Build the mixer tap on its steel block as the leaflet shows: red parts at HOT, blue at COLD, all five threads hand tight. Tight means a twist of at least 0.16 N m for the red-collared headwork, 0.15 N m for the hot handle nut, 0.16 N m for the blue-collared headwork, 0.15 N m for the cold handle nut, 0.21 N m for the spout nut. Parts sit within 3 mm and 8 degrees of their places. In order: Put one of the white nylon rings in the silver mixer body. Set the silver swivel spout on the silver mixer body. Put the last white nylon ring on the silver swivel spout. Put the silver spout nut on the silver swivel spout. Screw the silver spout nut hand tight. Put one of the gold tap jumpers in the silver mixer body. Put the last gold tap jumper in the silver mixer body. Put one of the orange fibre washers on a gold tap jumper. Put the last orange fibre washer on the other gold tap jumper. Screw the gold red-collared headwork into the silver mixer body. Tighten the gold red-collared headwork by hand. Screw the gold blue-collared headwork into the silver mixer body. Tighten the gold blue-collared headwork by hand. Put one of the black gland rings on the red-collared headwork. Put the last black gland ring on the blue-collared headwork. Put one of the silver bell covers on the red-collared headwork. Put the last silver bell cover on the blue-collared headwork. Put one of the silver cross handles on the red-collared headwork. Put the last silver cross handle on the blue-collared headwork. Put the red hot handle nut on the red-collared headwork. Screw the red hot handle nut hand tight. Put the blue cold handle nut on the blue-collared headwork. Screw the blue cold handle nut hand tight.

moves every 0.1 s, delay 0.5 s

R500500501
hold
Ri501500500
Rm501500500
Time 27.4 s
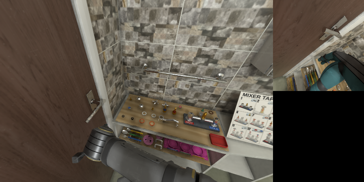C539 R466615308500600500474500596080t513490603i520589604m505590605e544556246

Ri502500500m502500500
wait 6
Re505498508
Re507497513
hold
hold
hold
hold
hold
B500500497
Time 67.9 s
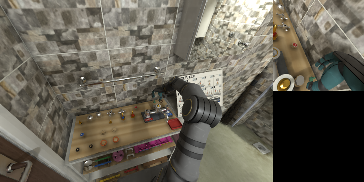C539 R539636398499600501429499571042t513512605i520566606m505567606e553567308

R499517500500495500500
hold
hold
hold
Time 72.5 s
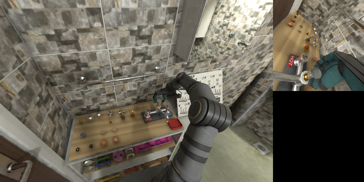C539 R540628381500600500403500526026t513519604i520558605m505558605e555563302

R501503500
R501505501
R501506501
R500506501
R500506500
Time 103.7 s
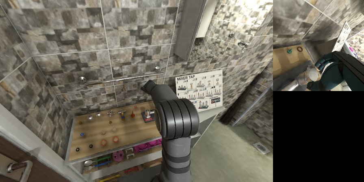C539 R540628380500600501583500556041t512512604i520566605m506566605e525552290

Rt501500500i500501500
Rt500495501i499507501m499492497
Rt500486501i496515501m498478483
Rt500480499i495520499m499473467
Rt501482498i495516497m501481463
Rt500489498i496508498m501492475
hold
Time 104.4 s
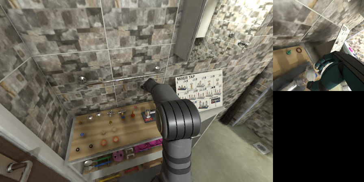C539 R540627380500600500583500556041t513512605i520568606m506564605e525552290

Ri499502499m500500496
hold
R499497500t500505501i500491501m500500499
R495492499t500510501i500485501
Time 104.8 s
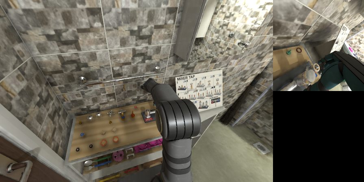C539 R540627380500600500583500556057t513492604i515587605m505537569e525552290

R486491497500498500500t500512501i500484501
R474495495500495500500t500512500i500487500
R461501493500491500500t500511500i500487500
R449507490500488500500t500512500i500488500
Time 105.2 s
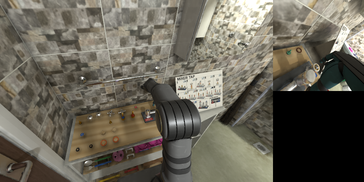C539 R540627380500600500583500556055t513492604i513583605m505537562e525552290

R441511488500485500500t500511500i500488500
R436513487500483500500t500510500i500489500
R434515487499482500500t500509500i500496500
R433516486499482501500t500510500i500495500
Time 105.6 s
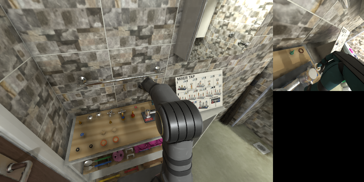C539 R533625379500600501581500559034t513505605i513568605m505537562e525552288

R433516486499483501500t500501499i500497499
R433516486500483501500t501509498i502487497m500500499
R433516486500483500500t500504500i500499500m500500501
R433516487500482500500t499503501m500500501
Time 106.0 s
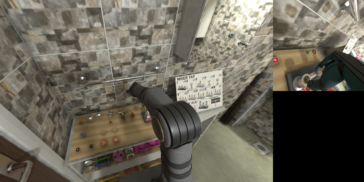C539 R513629375501600501568499573015t513518605i513555605m505537562e522551286

R434516487500482500500t499499500i499503501
R435517487500482501500t501509497i501491497m500500498
R440516487500484501500t500501500i499501500m500500499
R447515489500486501500
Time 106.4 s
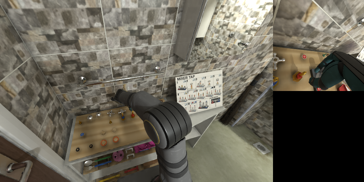C539 R488635370500600500551500586004t513526604i514549604m505536562e517553288

R458514491500490501500m500500501
R469514494500493500500
R481511496
hold
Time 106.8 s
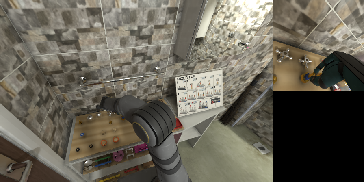C539 R469640366500600500535500594000t513530603i514546603m505537562e510556291

R497503499
R500500500500500501500
hold
hold
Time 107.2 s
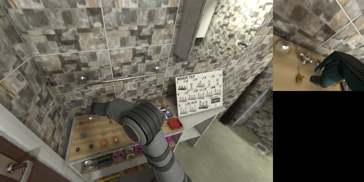C539 R457645364501600500526500597005t513526605i513551605m505537563e504559293

hold
hold
hold
hold
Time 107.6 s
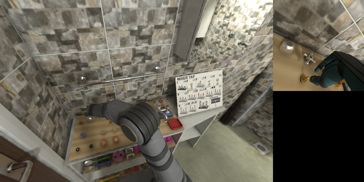C539 R456645364500600500526500597005t513526605i513551605m505537563e504560293

hold
R502505500
R502511500
R501518500
R501521500
R501519500
R501515500
hold
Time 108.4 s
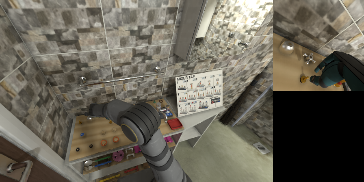C539 R456646364500600500526500597005t513526605i513551605m505537563e504560293

R500504500
hold
hold
hold
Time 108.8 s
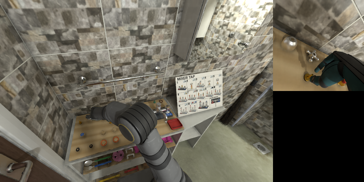C539 R456652364500600500526500597005t513526605i513551605m505537563e501562295

R501500501t500505500i500497501
R500500501
Rt500503500i500497500
Rt500506498i501494498m500500499
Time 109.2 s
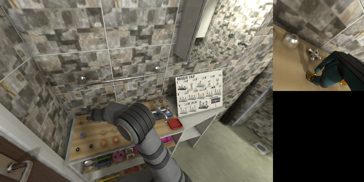C539 R456654363500600500526500597005t513526605i513551605m505537563e501562295

Rt500501500i500498500m500500499
Ri500499500
Rt501504499i501495498m500500499
Rm500500497
Ri501496499
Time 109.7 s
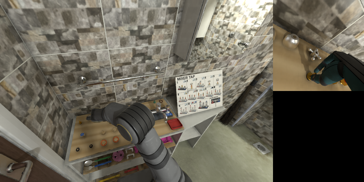C539 R456654364500600500526500597000t513531604i513548605m505537562e501562295

Rt500505498i500496499m500500497
Ri500495499m500500497
Ri501494498
R501494500m500500498
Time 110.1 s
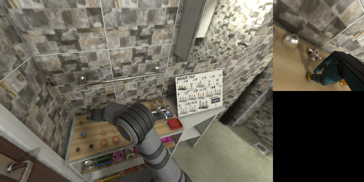C539 R456654364500600500526500597000t513531604i514546605m505537561e501562295

R501487500t501505499
R503478501i501496499
R506470502500499500500
R515463503
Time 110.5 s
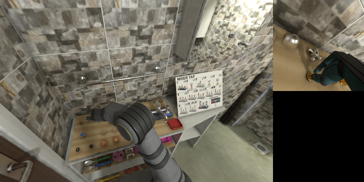C539 R456654364500600500526500597000t513532604i514546605m505537557e501562295

R525458505499498500500t500504499
R538460507t501503499i500497499m500500501
R550465510500498500500t501502499
R558472511500498500500i500498499m500500502
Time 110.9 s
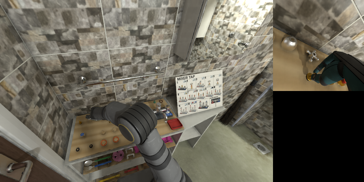C539 R457649364500600500525500597000t513532604i514547606m505537556e503560294

R563479512500498500500t500501500m500500502
R565486512500498500500t500502500m500500502
R566491513500498499500t500505499i500495499m500500501
R567494513500498499500t501506498m500500499
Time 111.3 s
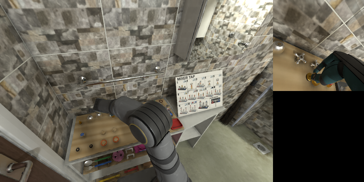C539 R467636366500600500524500597000t513532604i514547606m505537557e513554288

R567497512500498499500t501505499
R564499512500498500500t501503499i501497499
R560500511500498500500
R552503510500498500500t500502499i500498499m500500501
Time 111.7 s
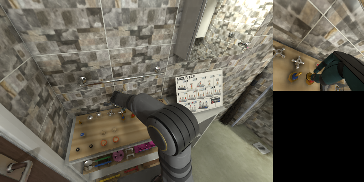C539 R488630369500600500521500598000t513531605i514547605m505537559e522550282

R544506508
R531510506t500502500m500500502
R520511504t500501500i500498500
R510509502
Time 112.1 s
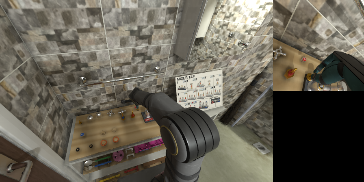C539 R511629374500600500518500598000t513531604i514547606m505537558e527549279

Rm500500501
Ri500498499
hold
R500500501i500499499m500500501
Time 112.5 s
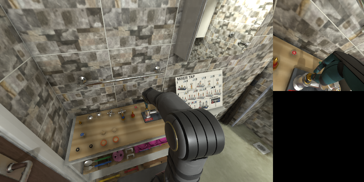C539 R521632375500600500517500599000t513531605i513547606m505537559e529549280

hold
R500501501501500500500
R500503501503500499500
R499505501504500499500
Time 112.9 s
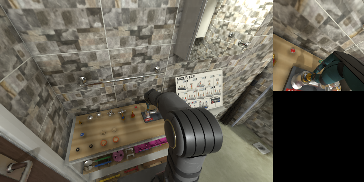C539 R522633375500600500517500598000t513531605i513547606m505537560e529549281

R499506501
R500506501
R500507500
R500507500
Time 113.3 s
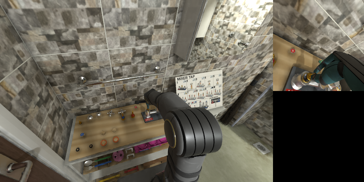C539 R522634375500600501517499598000t513531605i513547605m505537561e529549281

R500507500
R501507501
R501507501
R501507501
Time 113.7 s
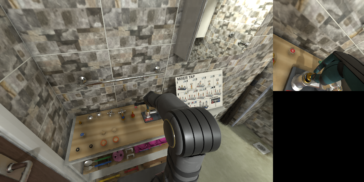C539 R522636376501600504517496598000t513531605i513547605m505537561e528549281

R500507500i500501500m500500501
R500506500
R500504500m500500501
hold
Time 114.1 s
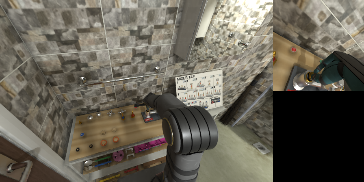C539 R522638376501600504517496598000t513532604i514546605m505537561e528550282

hold
hold
Rt499495500i499505500
R500499500t499494500i499506500
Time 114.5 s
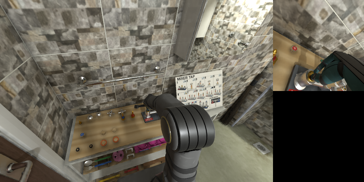C539 R522640376501600504517496598000t513532604i514547605m505537562e527550284

R500498500
Rt500497500
R501497501
hold
hold
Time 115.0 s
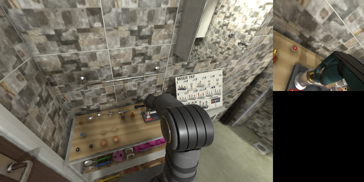C539 R522640376501600504517496598000t513530604i513549605m505537562e527550284

R500499500
hold
hold
hold
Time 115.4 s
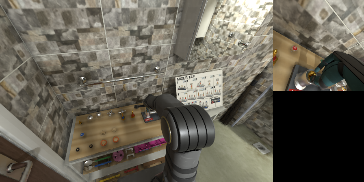C539 R522640376501600504517496598006t512526604i513552605m505537562e527550283

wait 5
R497495500i500499500
R492490500500499500500
R480489499500497500500
R468492497500495500500t500501500
R455496496499492500500
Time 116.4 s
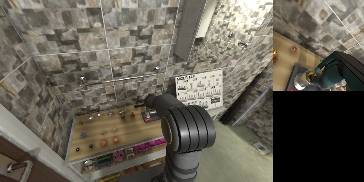C539 R522639376501600504517496598006t513526604i513553605m505537562e527550283

R445499494499490500500
R438502493499488500500
R434503493499487501500
R432504493499486501500
